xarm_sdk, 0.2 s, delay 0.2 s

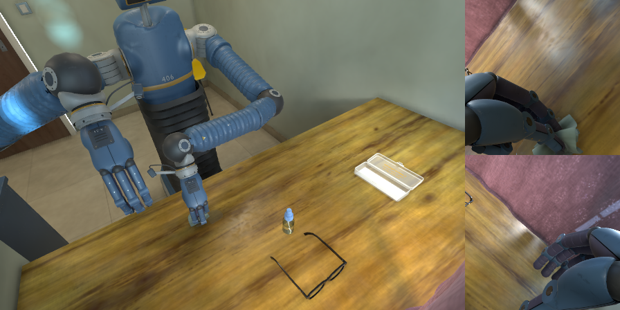R 880 -284 300, 0 0 -100, 100 0 0, 70, tips 15 -1 143, 23 84 142, 6 84 142, -10 85 137. L 793 -176 16, -5 1 -100, -99 10 5, 0, tips 14 -33 144, 23 -48 142, 6 -48 141, -10 -36 57. Camera 1291 -246 660, -70 31 -65, 49 86 -11
right.set_servo_cartesian([880.0, -284.4, 299.9, 179.8, -0.1, 90.2])
right.set_gripper_position(512)
right.move_thumb(14.8, -1.1, 142.5)
right.move_index(23.1, 84.1, 142.2)
right.move_middle(6.0, 83.8, 142.2)
right.move_ring(-10.4, 84.7, 137.2)
left.set_servo_cartesian([792.8, -175.6, 16.4, 176.9, 0.3, -95.7])
left.set_gripper_position(0)
left.move_thumb(14.1, -33.1, 144.2)
left.move_index(23.0, -47.8, 141.7)
left.move_middle(5.8, -48.0, 141.3)
left.move_ring(-9.6, -36.2, 57.5)

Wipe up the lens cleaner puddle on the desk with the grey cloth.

right.set_servo_cartesian([880.1, -284.0, 299.6, 179.8, -0.1, 90.1])
right.set_gripper_position(514)
right.move_thumb(14.6, -1.4, 141.9)
right.move_index(23.1, 84.3, 142.2)
right.move_middle(6.0, 83.9, 142.1)
right.move_ring(-10.5, 84.7, 137.2)
left.set_servo_cartesian([830.2, -153.4, 14.3, 177.0, 0.2, -95.7])
left.move_thumb(15.8, -45.2, 143.2)
left.move_index(21.8, -42.5, 139.6)
left.move_middle(6.4, -43.8, 139.4)
left.move_ring(-9.7, -36.2, 57.4)
